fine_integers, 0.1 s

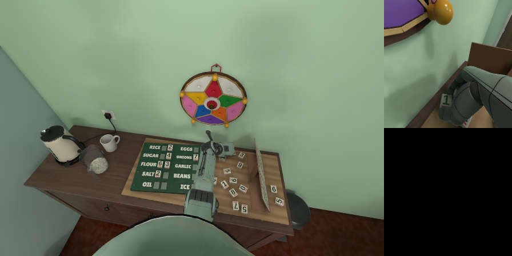R 658 -393 47, 46 -9 -88, -20 -98 0, 21, tips 20 27 148, 20 83 150, 8 53 83, -13 49 74. Base. Head -16 49. Camera 106 -23 968, 63 -19 -75, -28 -96 0
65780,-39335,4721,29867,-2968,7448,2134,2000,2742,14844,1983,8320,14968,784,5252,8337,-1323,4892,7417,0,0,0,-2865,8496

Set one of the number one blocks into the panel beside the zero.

65817,-38672,6829,30011,-2377,7475,623,2093,4004,14631,2108,7194,14719,783,5251,7942,-1323,4941,7119,4,1,5,-2858,8496
